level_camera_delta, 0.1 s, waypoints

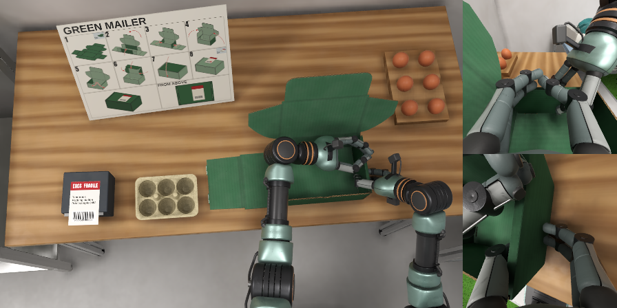R 352 1283 322, -42 81 41, 90 35 25, 10, tips 0 -14 144, 12 12 144, -12 13 144. L 346 1211 363, 96 26 6, 5 4 -100, 0, tips 0 6 144, 12 -3 146, -12 -12 148. Base. Camera 1322, 0 96 29, 100 0 0

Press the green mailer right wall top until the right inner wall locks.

R498505500499500500511t500493500i500507501m500508501 L498516497496500502500t500499500i500502499m500508498 B500500500
